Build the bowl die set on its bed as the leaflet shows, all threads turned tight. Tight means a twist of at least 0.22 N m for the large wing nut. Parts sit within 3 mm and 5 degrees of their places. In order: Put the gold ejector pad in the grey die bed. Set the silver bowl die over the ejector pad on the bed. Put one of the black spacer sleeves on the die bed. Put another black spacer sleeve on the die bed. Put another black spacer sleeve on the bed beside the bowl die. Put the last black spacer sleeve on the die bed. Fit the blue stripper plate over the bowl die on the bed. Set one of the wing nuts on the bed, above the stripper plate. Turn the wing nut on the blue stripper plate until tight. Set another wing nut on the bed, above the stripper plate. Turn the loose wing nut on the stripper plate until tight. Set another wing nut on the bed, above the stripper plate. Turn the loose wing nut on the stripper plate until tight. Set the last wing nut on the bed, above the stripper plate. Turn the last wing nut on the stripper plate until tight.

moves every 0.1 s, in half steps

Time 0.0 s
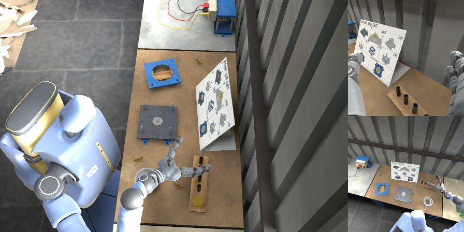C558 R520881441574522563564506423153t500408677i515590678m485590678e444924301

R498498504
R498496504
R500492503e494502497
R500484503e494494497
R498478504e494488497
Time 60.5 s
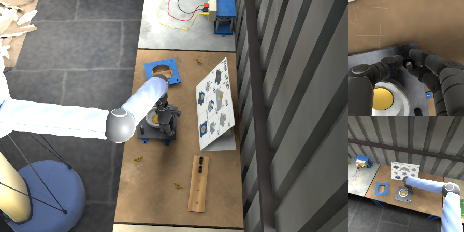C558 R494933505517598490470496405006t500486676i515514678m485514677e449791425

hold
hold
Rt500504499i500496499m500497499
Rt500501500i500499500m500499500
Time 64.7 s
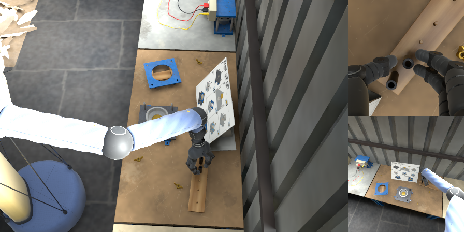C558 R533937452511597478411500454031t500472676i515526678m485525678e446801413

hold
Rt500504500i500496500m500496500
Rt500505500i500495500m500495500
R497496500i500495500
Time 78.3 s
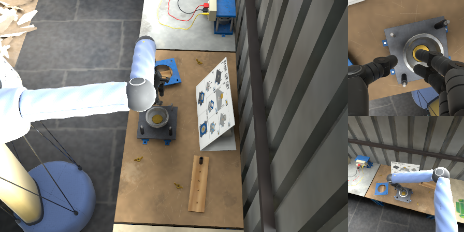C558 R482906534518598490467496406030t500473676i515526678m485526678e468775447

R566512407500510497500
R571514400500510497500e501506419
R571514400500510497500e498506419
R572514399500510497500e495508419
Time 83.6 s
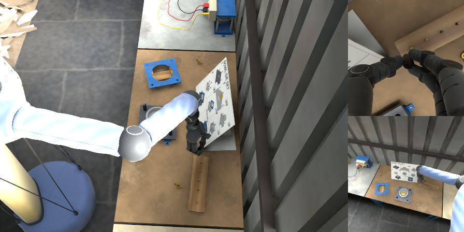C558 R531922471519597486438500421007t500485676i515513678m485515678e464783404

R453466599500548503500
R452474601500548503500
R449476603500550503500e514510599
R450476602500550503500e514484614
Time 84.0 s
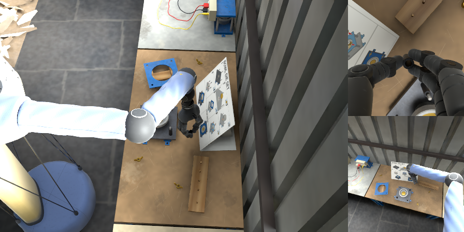C558 R520916494510597480412499453007t500485676i515513678m485515678e467785421

R450476602500548503500
R450472602500548503500e501454623
R449478600501550504500e498458615
R452470603501550501500e493470606
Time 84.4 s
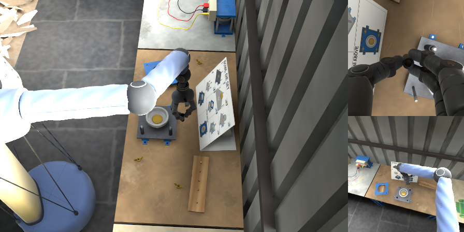C558 R510911516500598478401498487007t500485676i515513678m485515678e468776445

R449478600501550501500e492500587
R452476601503550503500e489498585
R456484591503546503500e488502577
R460496580501540501500e490514565
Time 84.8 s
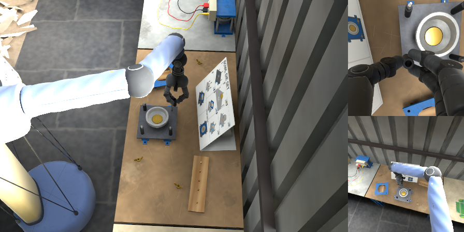C558 R501907534493598480402497518007t500485676i515513678m485515678e466774462

R470514553501526501500
R487524524500512500500
R496518504
R497504500501500499500
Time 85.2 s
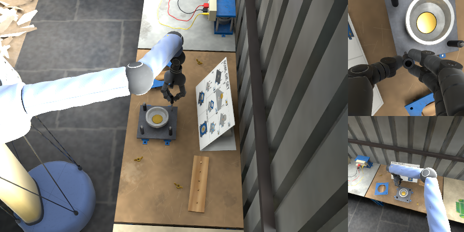C558 R498912541490598481405496531007t500485676i515513678m485515678e465778468

hold
hold
R493502501
R493508501
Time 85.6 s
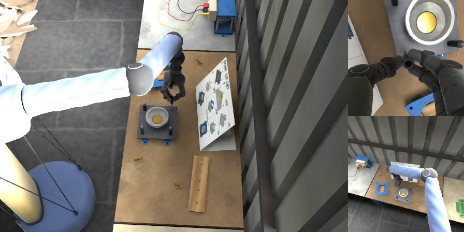C558 R497912541491598482405496530007t500485676i515513678m485515678e465778467

R494508503
R497506503
R497510500
R497514500
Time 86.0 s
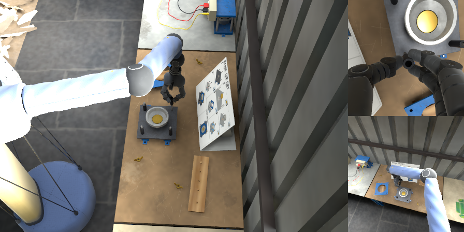C558 R497915541491598482405496531007t500485676i515513678m485515678e465780467

R497510500
hold
hold
hold
R496516501
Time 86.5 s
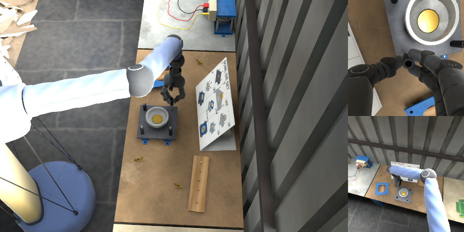C558 R497916541491598482405496530007t500485676i515513678m485515678e465781468

R496536501
R497546500
R499544501
R496542501
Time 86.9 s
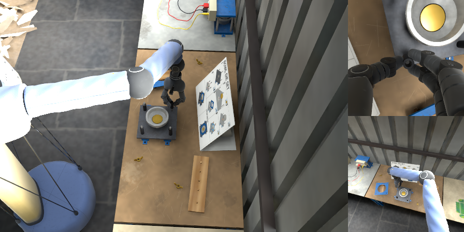C558 R497926541490598482405496531007t500485676i515513678m485515678e464788470

R496540501
R496528501
R496516501
hold
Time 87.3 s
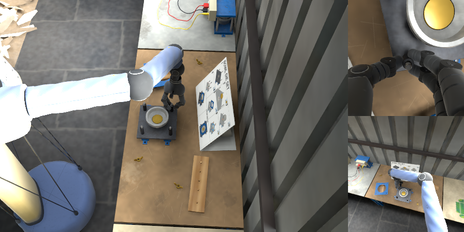C558 R497932541490598482405496531006t500485676i515512678m485514677e464793471

hold
R497496500
hold
hold
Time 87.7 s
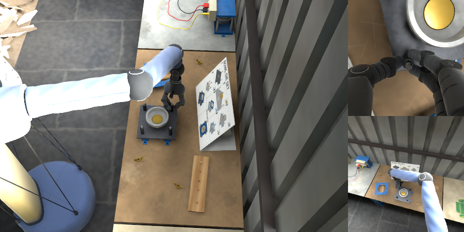C558 R497932541491598482405496530006t500485676i515512678m485514677e464793471

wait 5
Rt500507498i500493497
R497498500t500503499i500497499m500497499
R497500500t500500499i500501500m500501500
R497502500t500498500i500502500m500502500
Rt500497500i500503500m500503500
Rt500496500i500504500m500504500
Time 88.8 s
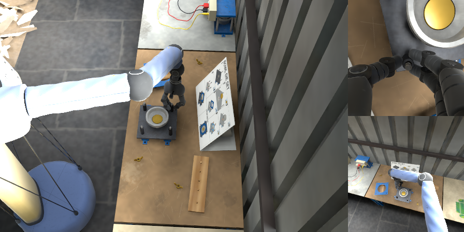C558 R497933541491598482405496530011t500482676i515515678m485516678e464793471

Rt500491500i500511500m500509500
Rm500509500
Rt500494501i500508500
hold
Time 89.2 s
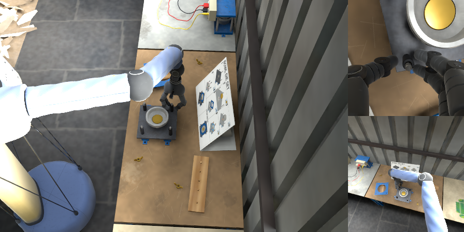C558 R497933541491598482405496530029t500474676i515525678m485525678e464793471

hold
hold
R497476503
R496454501
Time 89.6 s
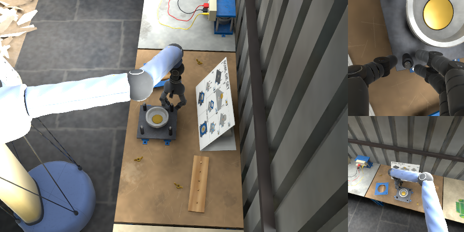C558 R497930541491598482405497530031t500473677i515526678m485526678e464792471

R490430498501500501500
R478424491t500496500i500504500m500504501
R451430480504498504500t500487500i500512500m500512501
R419452467508496506500t500482500i500518500m500518500
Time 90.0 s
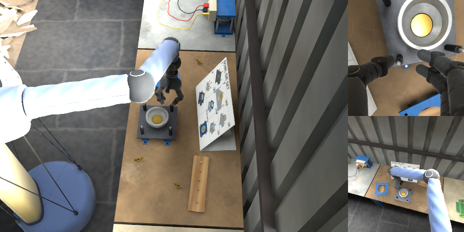C558 R492917539490598484405495530039t500468677i515530678m485530678e466783462

R397470455510494507500e514480404
R387484450510494510500e510490408
R381488450511496512500m500503500
R383490451511496512500
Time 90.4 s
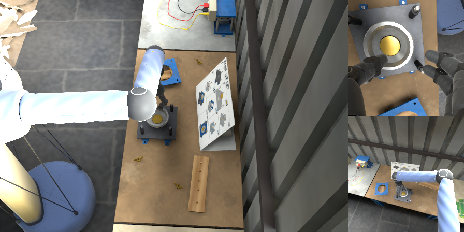C558 R467912528485599492404487525067t500455677i515544678m485544678e468779440

R383490451511494512500
R381490450510494510500
R380490449511496512500e493510413
R381490450511496512500
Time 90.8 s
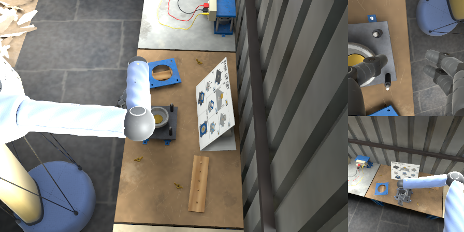C558 R442910517479598499404480520068t500455677i515544678m485545678e467781421

R391490455510496510500
R401492459507496510500
R427496470505498509500e491516453
R452496482504498507500e494508467
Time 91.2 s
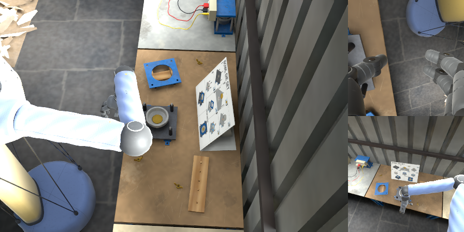C558 R424909509474597504405474516068t500454677i515544678m485545678e465784409

R476496492e496506482
Re496502490
hold
hold
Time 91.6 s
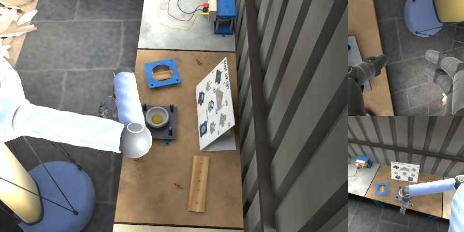C558 R423909508473596504405472516068t500454677i515544678m485545678e465784407

hold
hold
hold
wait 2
B501501500
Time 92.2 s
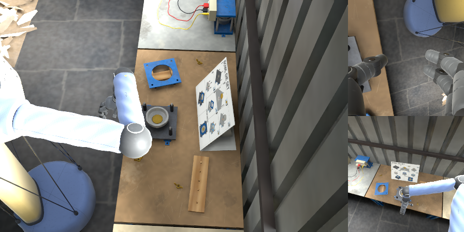C558 R423909508473596504405472516068t500454677i515544678m485545678e465784407

B503506498
B505512496
B508518493
B511524491
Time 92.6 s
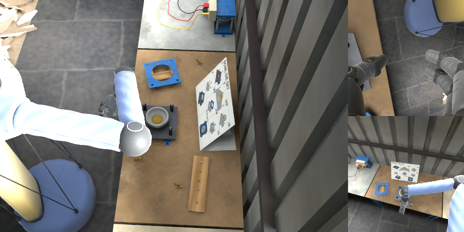C558 R423909511473596505405472517068t500454677i515544678m485545678e464785410

B515530489
B517535488
B520541486
B522546484
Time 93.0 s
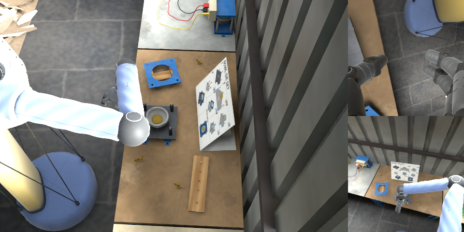C558 R425909523473596506406472520068t500454677i515544678m485545678e463785420

B524550482
B526554481
B528557479
B530561478
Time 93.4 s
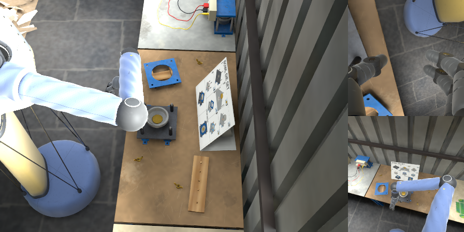C558 R429909541473596507407472526068t500454677i515544678m485545678e461784436

B530562478
B532565477
B533566476
B533567476
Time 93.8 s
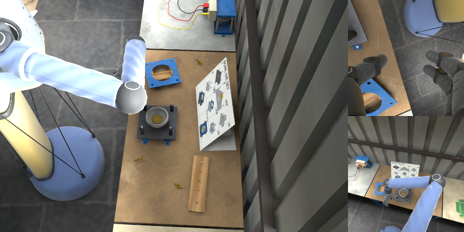C558 R435909561474596509409472532068t500454677i515544678m485545678e459784454

B532566477
B532565477
R497496500 B532565477
B530562478
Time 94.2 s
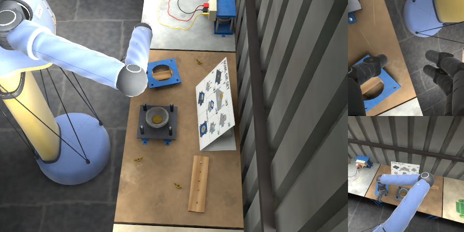C558 R443909582475596511412472538068t500454677i515544678m485545678e460784474

B529560478
B528557479
B527555481
B524550482
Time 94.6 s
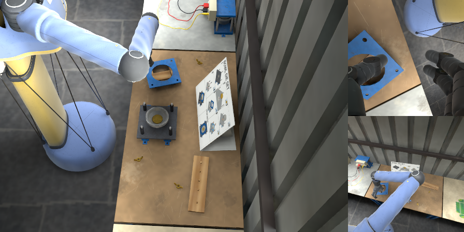C558 R451909600475596512414472544068t500454677i515544678m485545678e461784490

B522546483
B520541486
B518537488
B515531489
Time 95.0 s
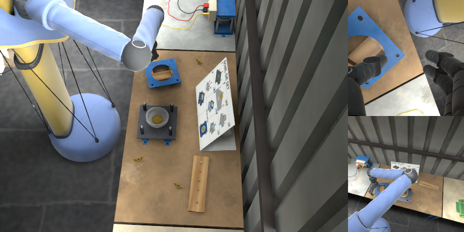C558 R458909613476596513416472547068t500454677i515544678m485545678e462784503

B511524491
B509518493
B506512496
B503506498
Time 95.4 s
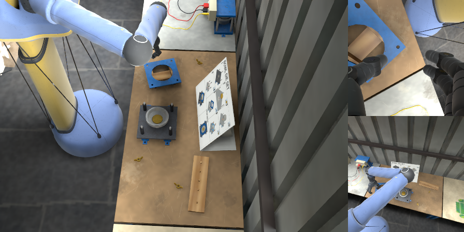C558 R461909618476596514417472549068t500454677i515544678m485545678e463784508

hold
hold
hold
R498498504
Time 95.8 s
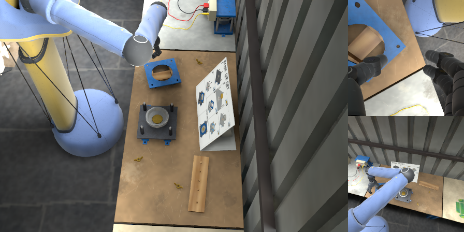C558 R461909618476596514417472549068t500454677i515544678m485545678e463784509

hold
hold
hold
hold
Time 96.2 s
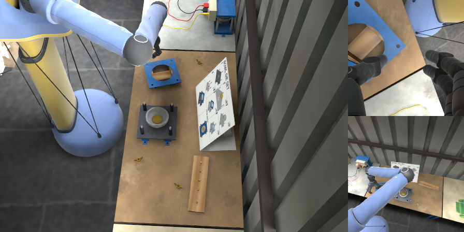C558 R461909619476596514417472549068t500454677i515544678m485545678e463784509

R499504501
R501514504
R501544507500502500500
R501570507
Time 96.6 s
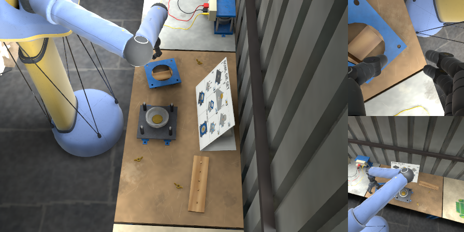C558 R462913619476596514418472550068t500454677i515544678m485545678e464788510

R500568506
R501548504
R499520501
hold
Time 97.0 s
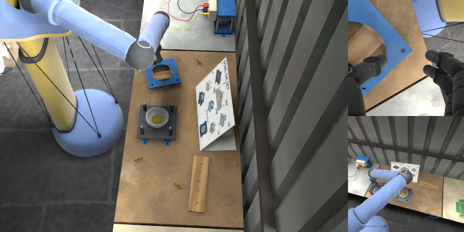C558 R462924620476596514418472550068t500454677i515544678m485545678e464795512

hold
R499498501
hold
hold
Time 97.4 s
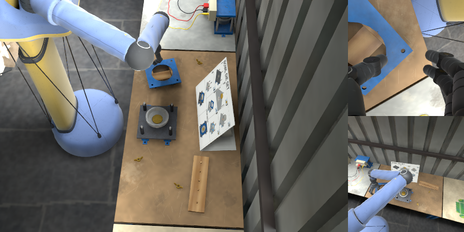C558 R462924620476596514418472550068t500454677i515544678m485545678e464795512

R498500504
hold
hold
R499498501
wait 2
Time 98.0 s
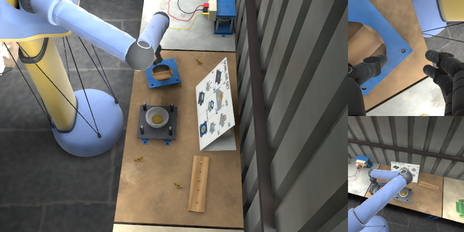C558 R462925620476596514418472550068t500454677i515544678m485545678e464796512

R499516501
R500536500
R500552500
R499556501
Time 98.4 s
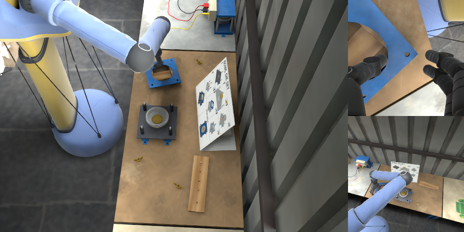C558 R463934620476596514418472550068t500454677i515544678m485545678e464800513

R497550500
R499540501
R499534501
R497528500
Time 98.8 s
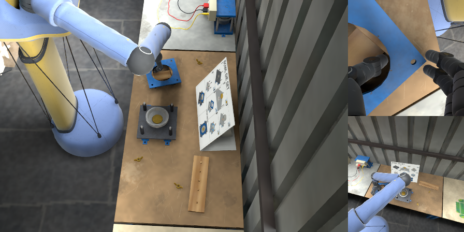C558 R463942619476596514418472550066t500456676i515544678m485545678e464807515

R497514500
Rt500507501i500492500m500492500
Rt500511501i500488500m500488500
Rt500511501i500488500m500493500
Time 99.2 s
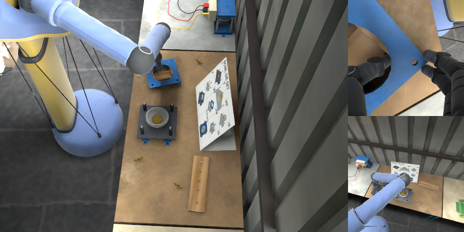C558 R463943620477596514418474550053t500464677i515539678m485540678e464807515

Rt500511501i500502500m500502500
Rt500503499i500496499m500496499
R497502500500502500500t500511496i500488497m500487497
Rt500517493i500479495m500479496
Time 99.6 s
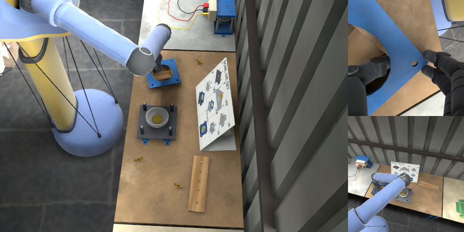C558 R463944620476596515418472550050t500467676i515538678m485540677e464808515

Rt500520493i500479495m500479496
Ri500482496
Rm500483497
hold
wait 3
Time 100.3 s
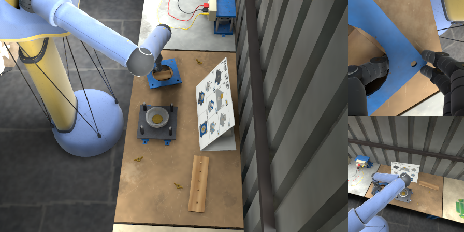C558 R463944620476596515418472550048t500467676i515536677m485538677e464808514

R497496500503500506500
R499494499507500513500
R501494499509500516500
R503490500511500517500
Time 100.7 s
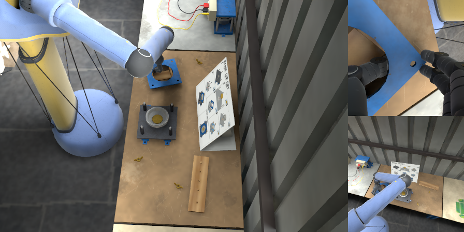C558 R463944619468593519421463548045t500469675i515535677m485537678e462809513

R503490500511500517500
R503488500511500514500
R503472500505500509500
R500454500
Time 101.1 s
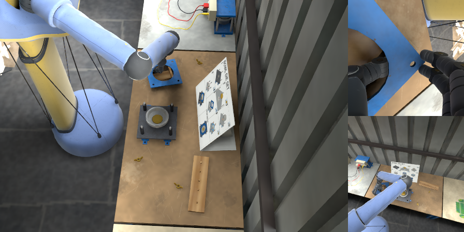C558 R463941619458587526426450545041t500471674i515534677m485535678e461810511

R500432497500502500500
R499410490e492450471
R501406475500502497500i500487498e484440460
R500416459499504499500e473448451
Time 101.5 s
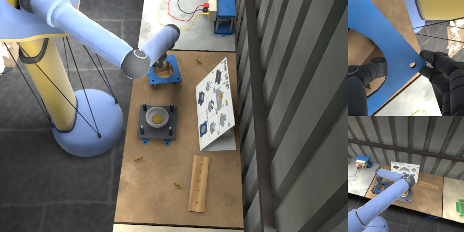C558 R464925616457586528427449545041t500470675i515532677m485534677e459801505

R497436439499506499500t500520494i500485497m500484497e462460442
R498452425500508500500t500516495i500487497m500489498e454466436
R497468418501508504500t500515496i500487497e448476436
R497480415501510504500t500515495i500487497m500494499e445484439
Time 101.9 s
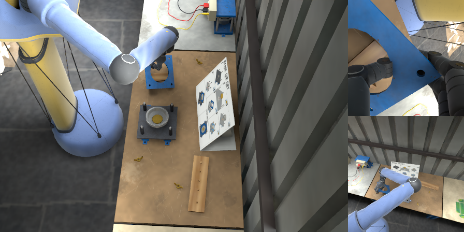C558 R464915601457585531430447548015t500482673i515521675m485518674e449793491

R497486412501510504500t500514495i500488497m500495499e441486440
R495484414501510504500t500514495i500489498m500495500e448484448
R495484414500510506500t500512496
R498482414503510506500t500510497i500493499m500498500
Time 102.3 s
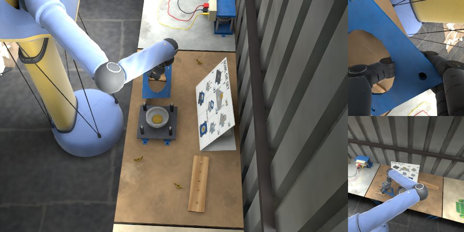C558 R463913582457583535435444552006t500487672i515516674m485514674e435790479

R498482414503508506500t500507498i500496500m500501501
R497484412503508506500t500504499i500499501m500503501
R498484414500510506500t500500501i500501501m500504501e454488466
R497482412500510506500t500498501i500503502m500505502e454484469
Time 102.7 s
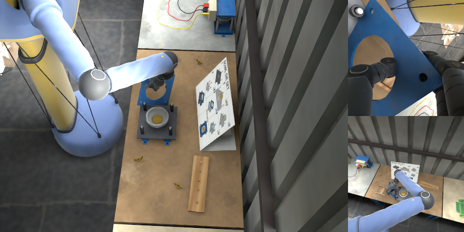C558 R463910563457581541440441554008t500486674i515517675m485516675e423787469

R495482414500510506500t500498501i500503502m500505502e457486472
R495484414501510504500t500499500i500504502m500505502e458490473
R495492416501508504500t500500499i500503501m500504501e467494479
R495500425501508504500t500501499
